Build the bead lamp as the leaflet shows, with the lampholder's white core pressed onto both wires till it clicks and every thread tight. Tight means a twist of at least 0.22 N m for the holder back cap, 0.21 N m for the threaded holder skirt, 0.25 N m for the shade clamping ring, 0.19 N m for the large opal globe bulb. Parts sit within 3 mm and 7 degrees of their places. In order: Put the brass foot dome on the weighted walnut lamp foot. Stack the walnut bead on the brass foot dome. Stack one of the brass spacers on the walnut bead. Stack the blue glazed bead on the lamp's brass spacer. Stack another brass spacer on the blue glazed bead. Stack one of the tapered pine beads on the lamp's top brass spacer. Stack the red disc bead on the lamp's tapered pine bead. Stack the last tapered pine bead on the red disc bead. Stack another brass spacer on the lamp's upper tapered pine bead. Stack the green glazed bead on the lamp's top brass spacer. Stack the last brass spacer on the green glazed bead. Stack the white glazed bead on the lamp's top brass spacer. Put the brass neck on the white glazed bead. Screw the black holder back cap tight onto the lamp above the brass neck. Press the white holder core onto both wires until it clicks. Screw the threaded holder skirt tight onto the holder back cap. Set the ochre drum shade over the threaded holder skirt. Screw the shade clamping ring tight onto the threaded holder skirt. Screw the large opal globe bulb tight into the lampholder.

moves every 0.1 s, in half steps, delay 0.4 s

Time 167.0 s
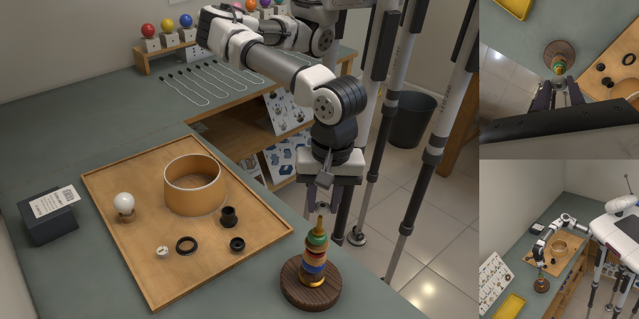C538 R535631375500600500400500509031e486569451

R500538500
R500530502
R502522502
R502516502
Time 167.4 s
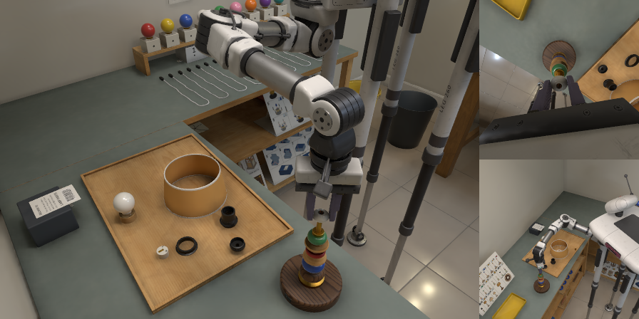C538 R535637375500600500400500509031e486572451

hold
hold
hold
R500502500502500498510
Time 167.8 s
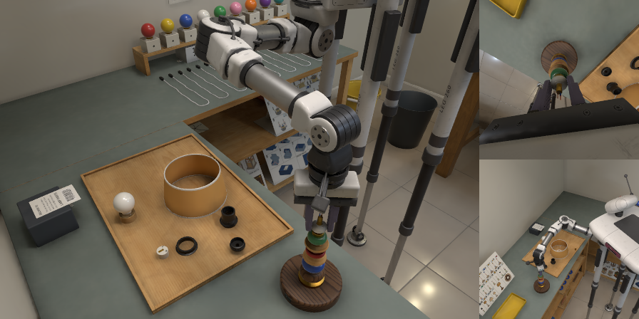C538 R535644375500600500400500509031e485575450

hold
hold
hold
R499494514
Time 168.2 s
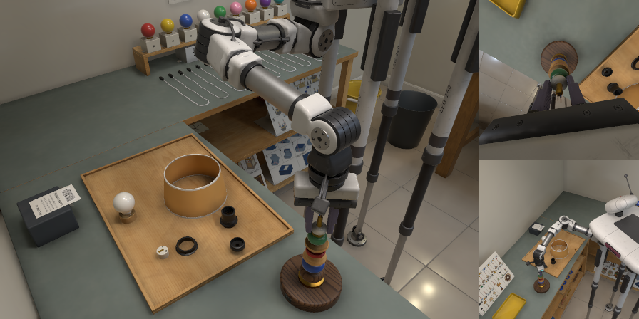C538 R535645375500600500400500509031e485575450

R500484536
R489480564
R472484589
R457492604
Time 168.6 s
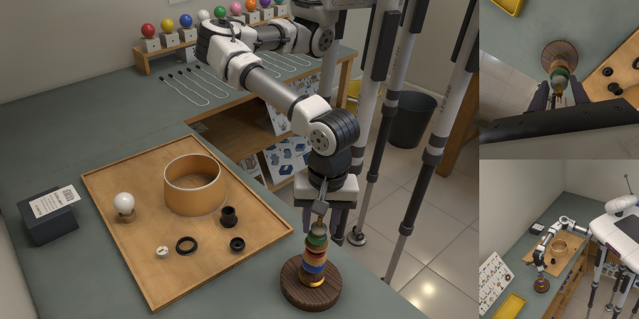C538 R535645375500600501400500509041e485576450

R447498608500500500500
R441502607
R439506605
R437508603e457502614
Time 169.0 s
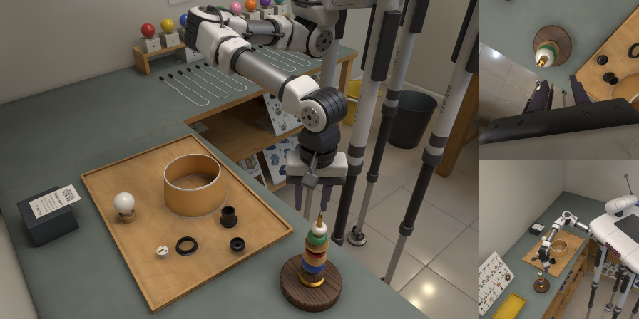C538 R530641393500600500400500509041e475571464

R435512603e464506618
R435518603e472508625
R437522603
R439524603
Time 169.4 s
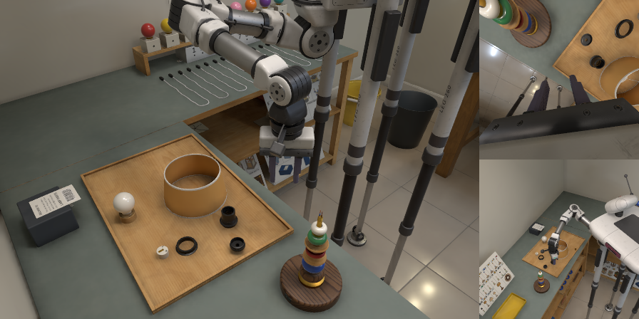C538 R518642415500600499400500509041e464569488

R439528601502500502500
R439532599
R439536599
R439538597
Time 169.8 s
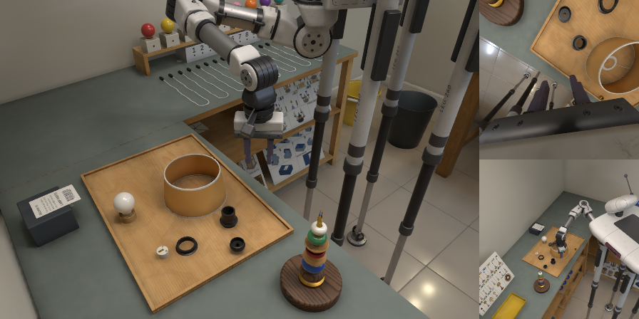C538 R504646437501600500400501509041e460571515

R440540595
R441544595
R443550595
R444554591
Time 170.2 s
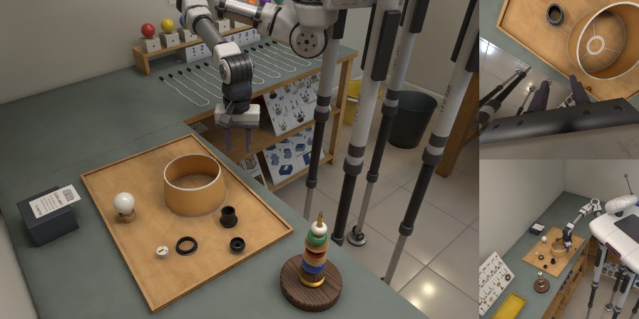C538 R491654458500600500400500509041e465574542

R446560586
R457562568
R472560545
R487548521
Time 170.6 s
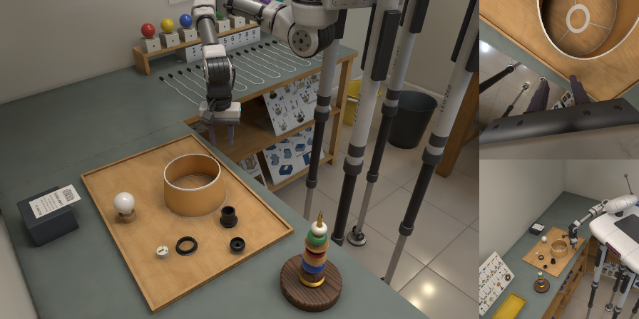C538 R481663476500600500400500509041e473577560

R496534508
R498522502
R500514500
R500508500
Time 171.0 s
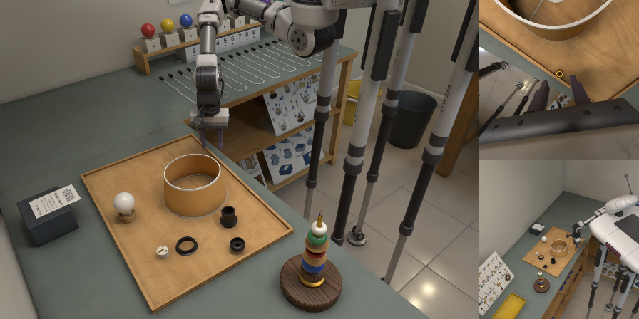C538 R473676489501600500400501509041e481582572

hold
hold
hold
hold
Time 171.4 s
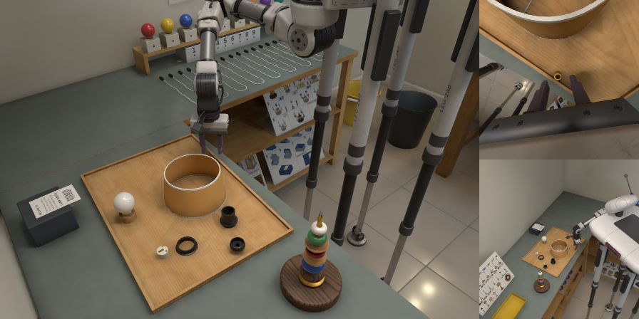C538 R473680489500600500400500509041e480585572

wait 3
R502514498500500500490
R504526496
R502530496
R500524498
R500518500
R500512500
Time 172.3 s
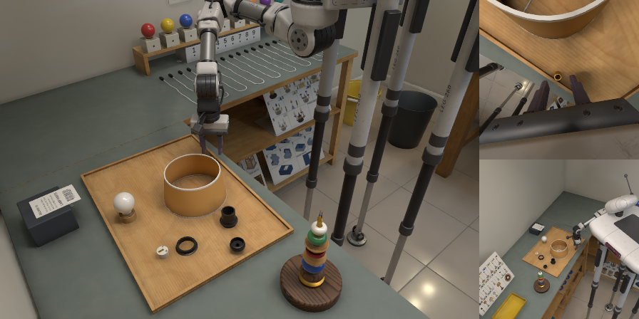C538 R473681489500600500400500509041e480586572

hold
R500502500
hold
hold
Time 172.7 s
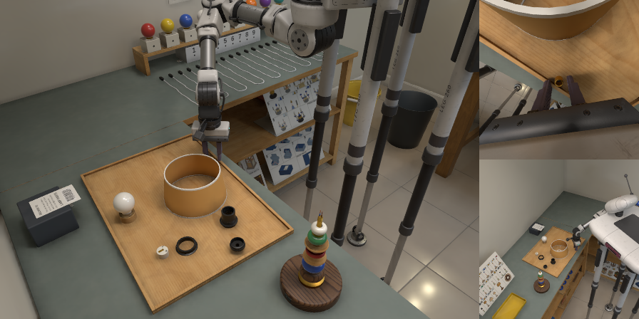C538 R473687489500600500400500509031e478590571

R500500500500500500481
hold
hold
hold
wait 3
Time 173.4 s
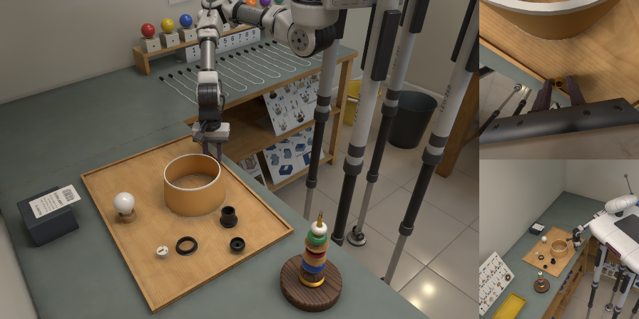C538 R473687489500600500400500509031e478590571

R500500500500500500494
R500488500
R500468500
R509446486
R524430463
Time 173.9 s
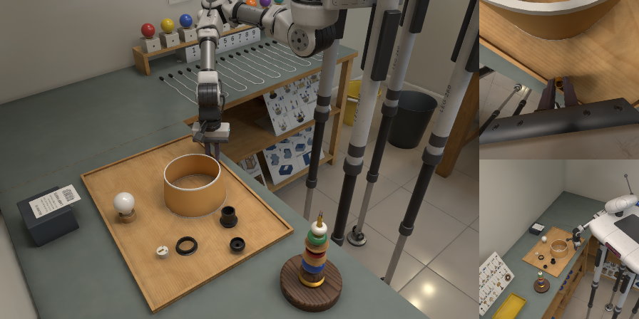C538 R473687489500600500400500509016e478590571

R539428438
R550436420
R556444409
R558448407
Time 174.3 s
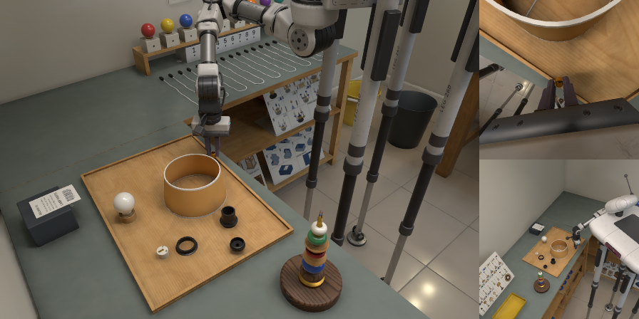C538 R476677485500600500400500509016e478584569

R560448405
R560450405e457492384
R560450405e466492380
R560452405
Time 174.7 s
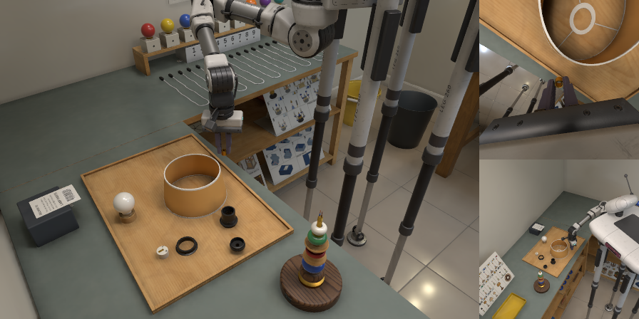C538 R487664467500600500400500509016e467581552

R561452403
R561452403
R561452403
R561452403
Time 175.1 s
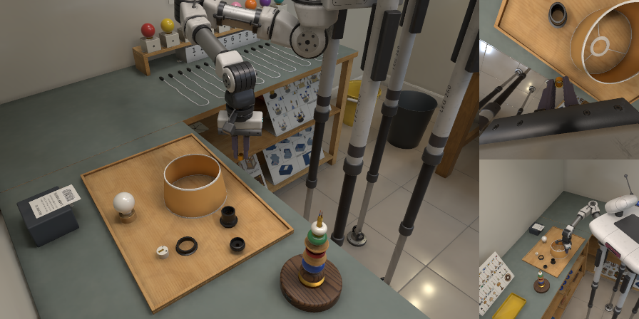C538 R499653447500600501400500509016e460578526

R561454403
R559454403498500498500
R559454403
R557454401
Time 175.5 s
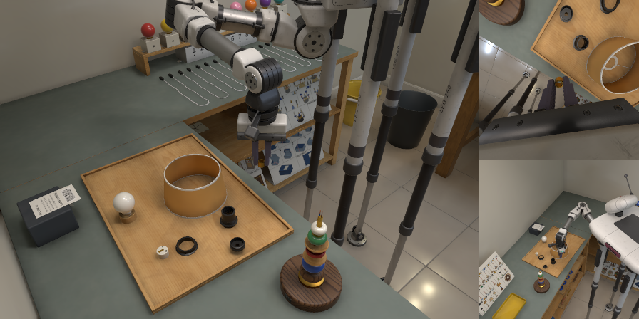C538 R512643426500600501400500509016e461573499

R557456401
R555460398
R546466408
R534476423
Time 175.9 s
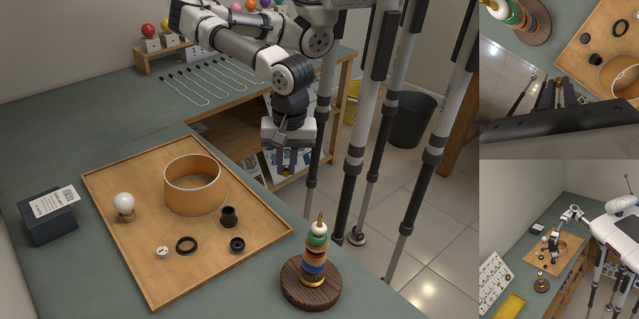C538 R525633405500600501400500509016e469569476

R519488445
R506498462
R499504476
R499504486
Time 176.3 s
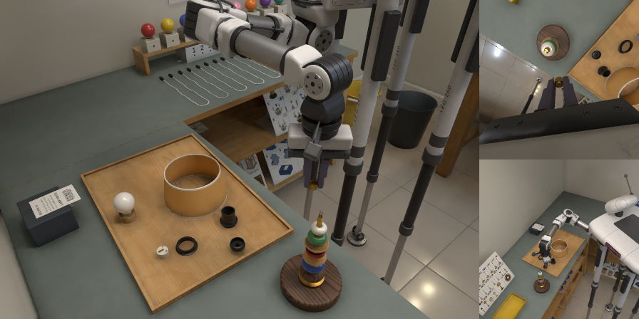C538 R534627387500600501400500509016e478567461

R498502492
hold
hold
hold
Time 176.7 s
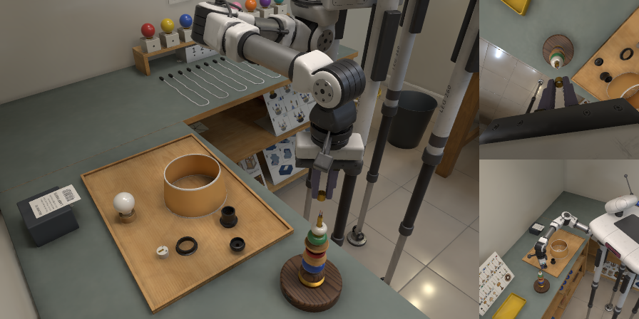C538 R535626380500600500400500509016e484568454

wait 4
R500500494
R501502488
R501504482
R499508482
R499510488
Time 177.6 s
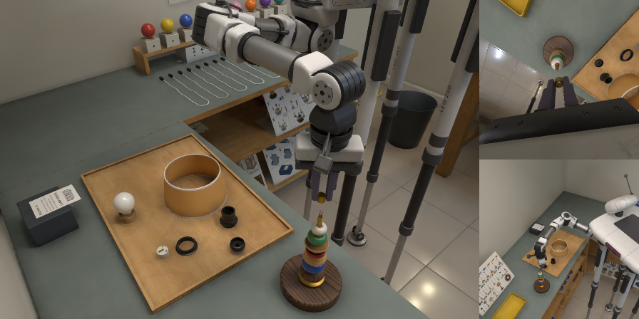C538 R535626379500600500400500509016e484568454

R500514492
R500518496
R500522500
R500524502
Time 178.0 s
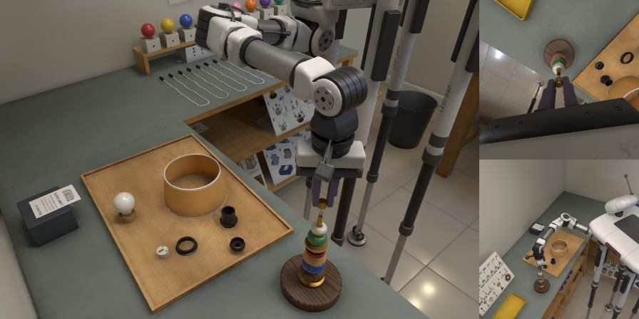C538 R535628376500600500400500509016e486569452

R500526500
R500528498
R500530500
R500524500
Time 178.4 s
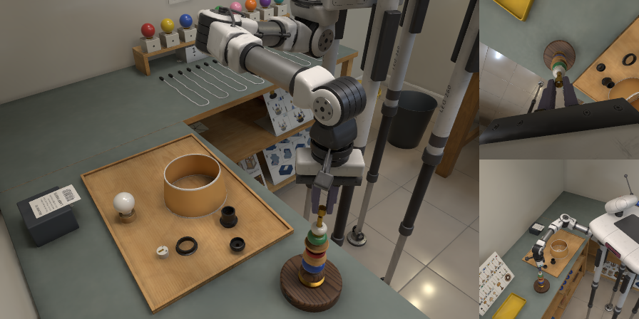C538 R535632375500600500400500509016e486571451

R500518500
R500510500
hold
hold
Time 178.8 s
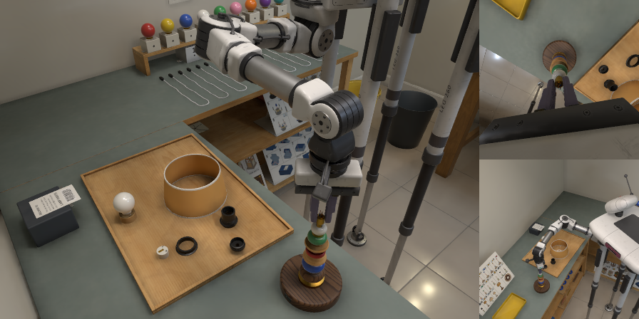C538 R535638375500600500400500509016e485573450

R500500500500500500537
hold
hold
hold
hold
